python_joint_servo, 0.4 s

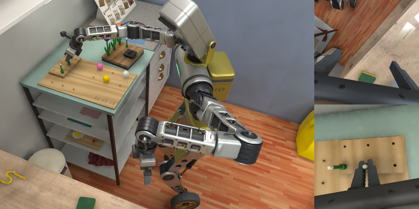R joints 76 39 -70 54 -121 66 33, 674 -386 77, 49 -15 -86, -30 -95 0, 7. L joints 28 115 -15 115 116 -94 16, 291 431 234, 0 0 -100, 0 100 0, 110. Torso joints 416. Base. Camera 342 889 1056, -11 -67 -74, -99 11 5
right.servo_j([1.333, 0.685, -1.225, 0.936, -2.115, 1.152, 0.573])
right.gripper.move(0.007)
left.servo_j([0.489, 2.007, -0.264, 2.005, 2.027, -1.634, 0.287])
left.gripper.move(0.110)
torso.move(0.416)
base.move(0.000, 0.000, 0.000)

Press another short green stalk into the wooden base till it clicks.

right.servo_j([1.379, 0.794, -1.206, 1.110, -2.096, 1.264, 0.610])
right.gripper.move(0.000)
left.servo_j([0.489, 2.007, -0.265, 2.006, 2.027, -1.634, 0.287])
